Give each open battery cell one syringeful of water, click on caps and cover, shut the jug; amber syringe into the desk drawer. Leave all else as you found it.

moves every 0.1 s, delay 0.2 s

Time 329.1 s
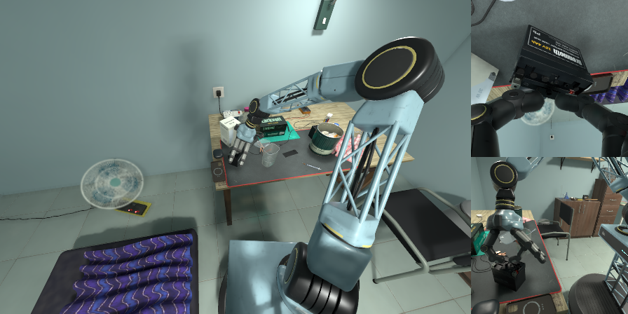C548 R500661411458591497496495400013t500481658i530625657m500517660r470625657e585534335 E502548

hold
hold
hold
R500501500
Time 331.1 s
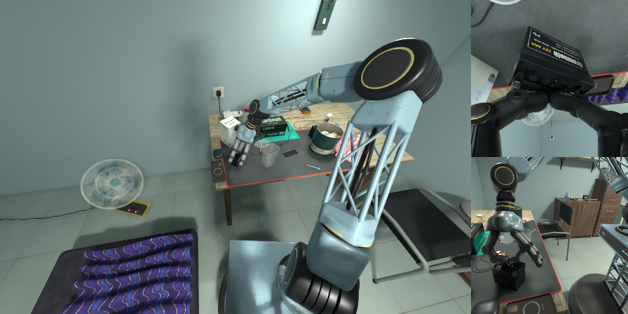C548 R500661411458591497496495400001t500486658i530613666m500510660r470613666e585533335 E502548

hold
R499496500500500494500
R498492500500499488500
R494490499500499481500e458486498
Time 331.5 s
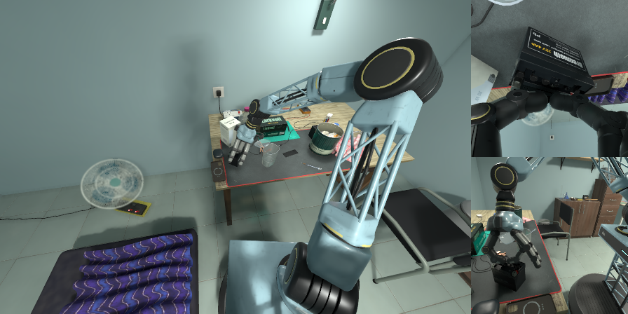C548 R500661411460592497496495400001t500486658i530609669m500510660r470609669e582533334 E502548

R495493499499499475500e456493504
R495495500499499469500e455501512
R493496500500499466500e455510519
R494496501500499467500e460517524
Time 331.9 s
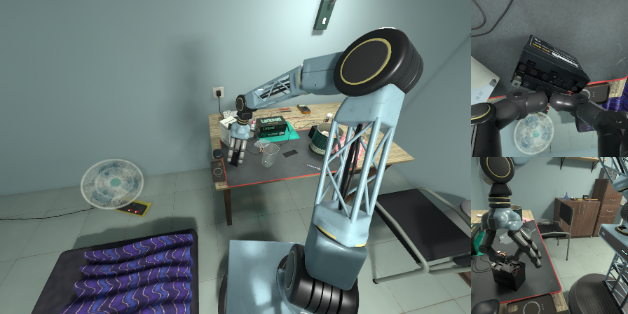C548 R499658410490599495497494400001t500486658i530609669m500510660r470609669e567530336 E502548

R494498501500499470500e459519524
R495499501500499472500e453518520
R495500500500499472500e447518517
R495501500500499471500e445521516
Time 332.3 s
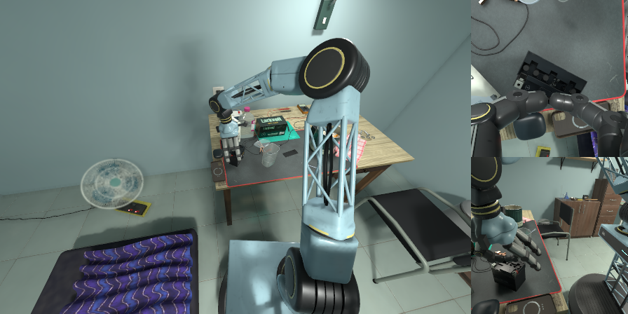C548 R498657411531595494496495400001t500486658i530609669m500510660r470609669e551536344 E502548

R495502500500499470500e443527517
R494503499501499468500e441533517
R494503500501499467500
R494504500500499466500
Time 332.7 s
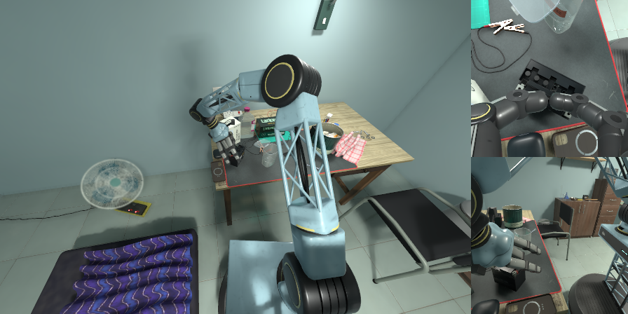C548 R497657411565576495496496400001t500486658i530609669m500510660r470609669e530546351 E502548

R495506499500499467500e440543509
R496507499500498471500e447539505
R497506499500498477500e462533504
R498506500500499484500e478528507
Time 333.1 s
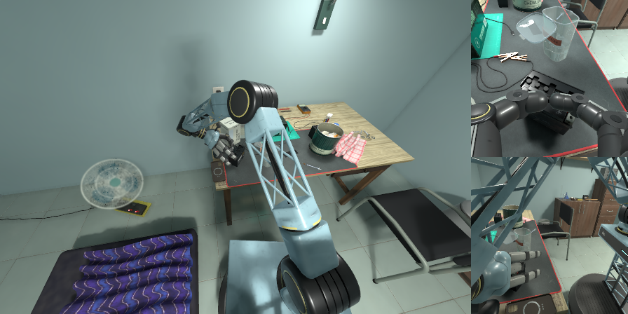C548 R496659411590542495496498400001t500486658i530609669m500510660r470609669e508562355 E502548

R499506500501500490500e490520507
hold
R501501499500499498500
hold
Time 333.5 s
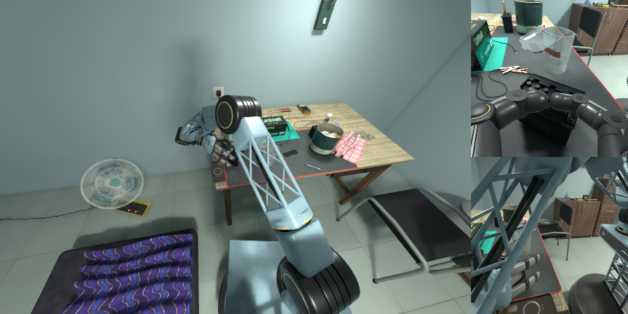C548 R496660411596528496496499400001t500486658i530609669m500510660r470609669e502570358 E502548

hold
R500501500500501500500
R500503500
hold
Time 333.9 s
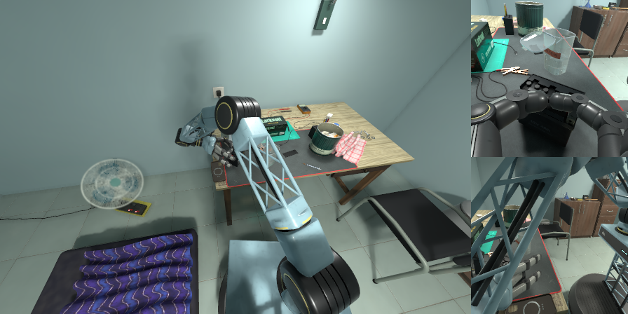C548 R496661411596527496497498400001t500486658i530609669m500510660r470609669e502570358 E502548

hold
hold
hold
Rm500498499r500499501
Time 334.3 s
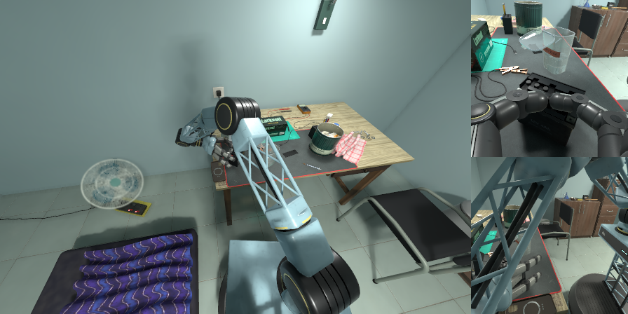C548 R496661411596527496496498400001t500486658i530609669m500510660r470609669e502571358 E502548

R501500500t500501500m500499500r500499500
Rt500499500m500501500r500500499
Rr500501499
Rt500498500m500502500
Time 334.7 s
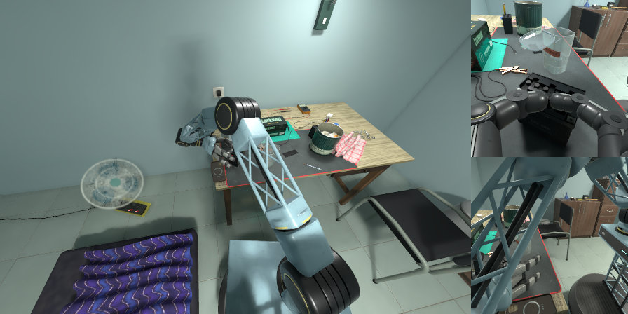C548 R496661411596527496496498400002t500486658i530609669m500510660r470608669e502571358 E502548

Rt500496500i500507495m500505500r500507496
Rt500496500i500511492m500506500r500510494
Ri500512491r500511492
Ri500509493r500508493
